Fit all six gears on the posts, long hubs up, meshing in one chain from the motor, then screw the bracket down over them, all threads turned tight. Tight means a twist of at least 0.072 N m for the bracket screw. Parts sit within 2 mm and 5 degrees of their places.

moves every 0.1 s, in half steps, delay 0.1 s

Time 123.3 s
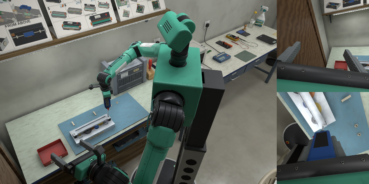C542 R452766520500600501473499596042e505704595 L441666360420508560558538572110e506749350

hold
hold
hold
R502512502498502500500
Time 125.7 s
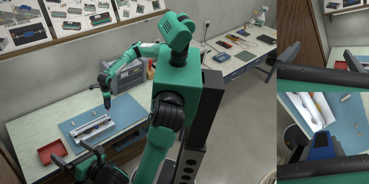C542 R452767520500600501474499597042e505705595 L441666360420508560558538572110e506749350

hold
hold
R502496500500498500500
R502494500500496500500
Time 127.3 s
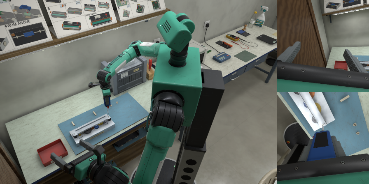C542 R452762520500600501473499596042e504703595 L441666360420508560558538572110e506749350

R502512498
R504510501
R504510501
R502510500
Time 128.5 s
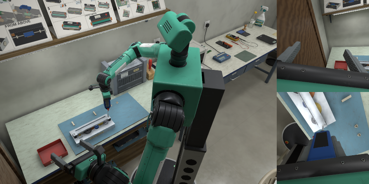C542 R451767520501600502471499596042e504705594 L441666360420508560558538572110e506749350

hold
hold
R502498502500500502500
R502494502500494502500
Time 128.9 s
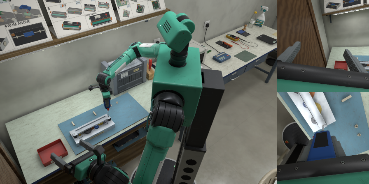C542 R451767520501600501471499596042e504705594 L441666360420508560558538572110e506749350

R503476505500498502500
R509458510500506500500
R524462526500526500500
R539482545500548500500
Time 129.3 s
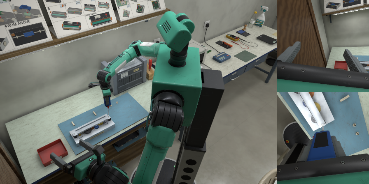C542 R452762521501600501474499597042e505703596 L441666360420508560558538572110e506749350

R547494559500558500500
R549498561500560500500
R547498559500562500500
R547500559500562500500
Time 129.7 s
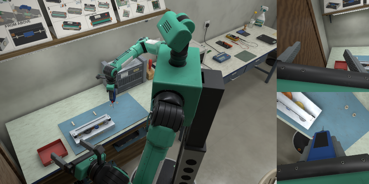C542 R462761534501600501517499599042e517700604 L441665360420508560558538572110e506749350

R545498558500562500500
R547498559500560500500
R547498559500560500500
R549500559500560500500
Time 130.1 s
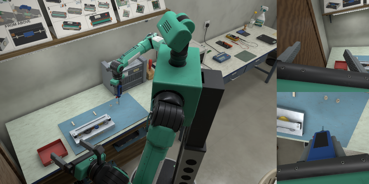C542 R471761546500600500559499581042e533695611 L441666360420508560558538572110e506749350

R547498559500560500500
R547498559500562500500
R547498557500562500500
R547500557500560498500
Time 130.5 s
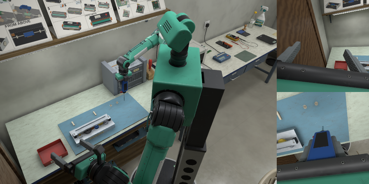C542 R482762561500600500591500541042e552683617 L441666360420508560558538572110e506749350

R547498559500560498500
R547498559500562500500
R547498557500562500500
R547498557500560500500
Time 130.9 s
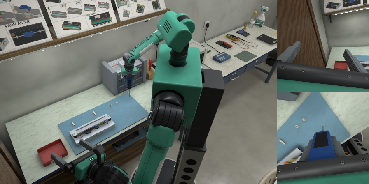C542 R491762572500600500600500502042e562674618 L441665360420508560558538572110e506749350

R547498559500560500500
R549498559500562500500
R547498559500562500500
R547498559500560500500
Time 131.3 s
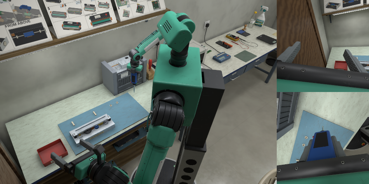C542 R501762585500600500590500457042e572661617 L441665360420508560558538572110e506749350

R547498557500560500500e537456488
R547498557500560500500
R547498559500562500500
R549498557500562500500
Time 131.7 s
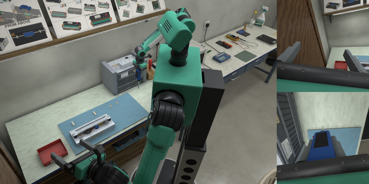C542 R512763599499600500557500418042e581648614 L441665360420508560558538572110e506749351

R547498557502560500500
R547498557500560498500
R547496559500562498500
R545496558500562500500
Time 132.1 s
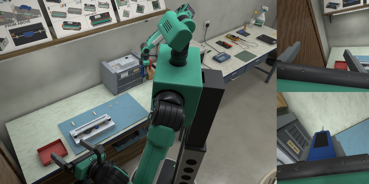C542 R521763612500600501515501401042e586641611 L441665360420508560558538572110e506749350

R547498559502560500500e522484488
R547498559502560500500
R547498557500560500500
R549496557500560500500
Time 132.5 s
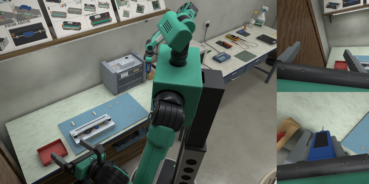C542 R530763623500600501475501403042e589639609 L441665360420508560558538572110e505749350

R547496561500560500500
R548498563500562500500
R548498567502562500500
R547498571502560500500
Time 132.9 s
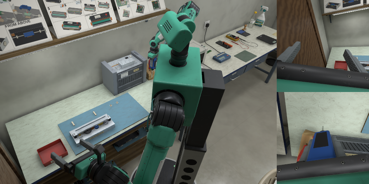C542 R541764639499600501430500428042e591637608 L441665360420508560558538572110e505749350

R541496568500550500500
R532496560500540500500
R526496549502528498500
R519496534502520498500
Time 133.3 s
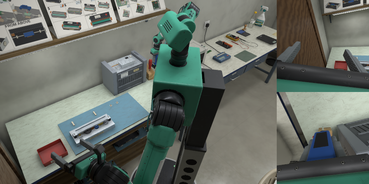C542 R548764652500600501411500453042e591639609 L441665360420508560558538572110e505749350

R511496516500512500500
hold
R502494498
hold
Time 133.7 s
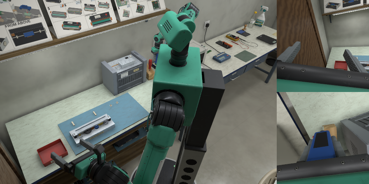C542 R549764655500600501409500458042e591640609 L441665360420508560558538572110e505749350

hold
hold
R501496496
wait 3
R501494496e511508498
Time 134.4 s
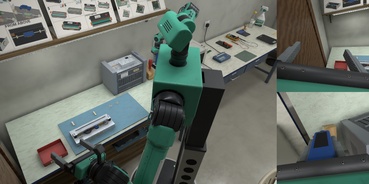C542 R549764655500600501409500458042e591640609 L441665360420508560558538572110e505749350

Re521516495
R500494498e527524494
Re530526493
Re528526492
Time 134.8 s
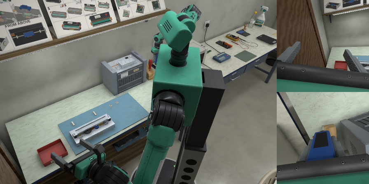C542 R549764654500600500409500458042e596644607 L441665360420508560558538572110e506749350

R500494498e528530492
R500494498502500500500e528528491
R500494498e528532491
R502494498e526532490
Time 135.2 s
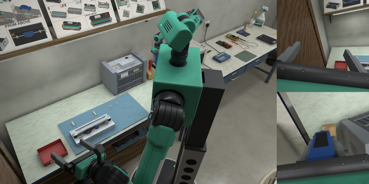C542 R549764654500600501409500458042e602650606 L441665360420508560558538572110e505749350

Re526538490
Re526536488
R500494500e524536488
Re524542488
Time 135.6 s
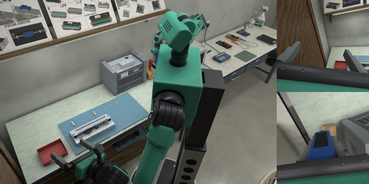C542 R549764654500600501409500458042e606656604 L441665360420508560558538572110e505749350

R500492498e527544486
Re521546485
R502494498e523548482
R500494498502500500500e519552483
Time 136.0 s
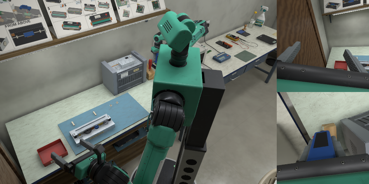C542 R549764654500600500409500458042e612668600 L441665360420508560558538572110e505749350

R500494498e515550484
R502494498e513552484
Re511558482
Re507562481
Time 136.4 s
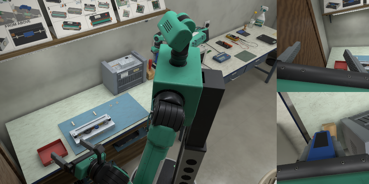C542 R549764654500600501409500458042e615680596 L441665360420508560558538572110e505749350

R502494498e505558481
Re501560480
Re497564479
R500494498e493564479
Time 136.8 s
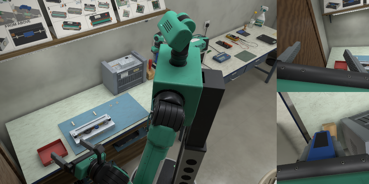C542 R549764654500600501409500458042e616689593 L441665360420508560558538572110e506749350

R502494500e489564480
Re490550484
hold
hold
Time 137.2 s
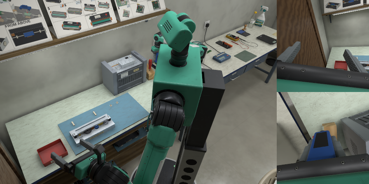C542 R549764655500600500409500458042e614702589 L441665360420508560558538572110e505749350

R501494496
hold
hold
R504494513502502500500
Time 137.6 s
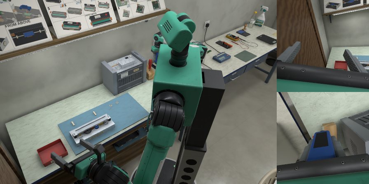C542 R549764654500600500409500458042e614703589 L441665360420508560558538572110e505749350

R505492531
R506490550502504498500e474494524
R507490566
R498492585
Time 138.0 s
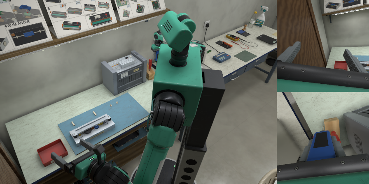C542 R550763665500600501408501460042e609701593 L441665360420508560558538572110e506749350

R484494597
R456494592e410472564
R436492577e405472557
R444490545
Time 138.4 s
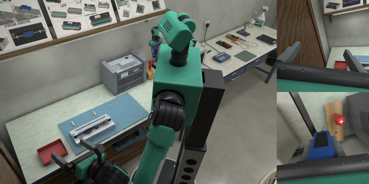C542 R543763682500600501408500460042e597696603 L441665360420508560558538572110e506749350

R462490518502502500500
R473494504
R475492504e472504510
R475492506e465534500
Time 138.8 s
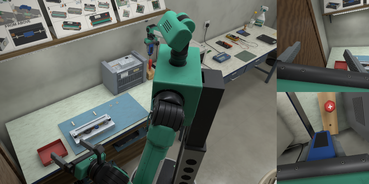C542 R534763687500600501408501461042e584693610 L442665360420508560558538572110e506749350

R472496508502500500500e455564490
R467502503e449568487
R470504495e459550489
R485500493
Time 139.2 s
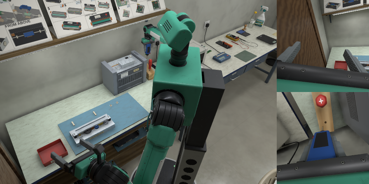C542 R528764688500600501408501461042e577703608 L441665360420508560558538572110e506749350

R497496495
hold
hold
hold
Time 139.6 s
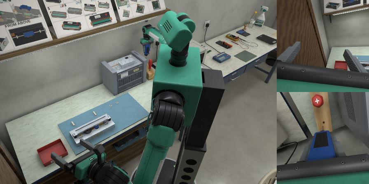C542 R526764688500600502408501461042e574706607 L441665360420508560558538572110e506749350

hold
R498500489
R497504483
R498502486
